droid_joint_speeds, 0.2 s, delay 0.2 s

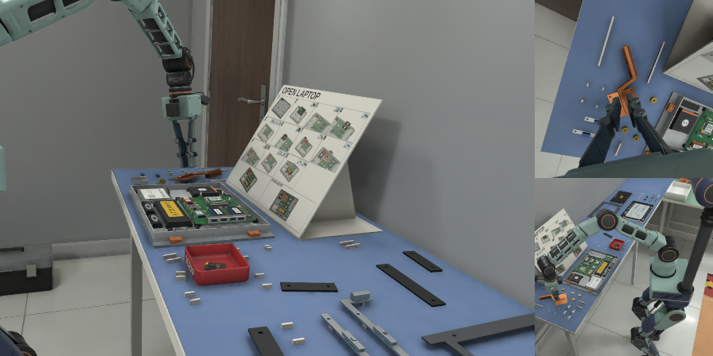R joints -5 55 25 74 -35 59 21, 623 160 45, 6 -15 -99, 32 -93 16, 16. Torso joints 362. Base. Camera -89 -987 329, 65 73 -23, 76 -65 7

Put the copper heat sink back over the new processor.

[0.00, 0.00, 0.00, 0.00, 0.00, 0.00, 0.00, 0.89, 0.000, 0.000, 0.000, 0.00]
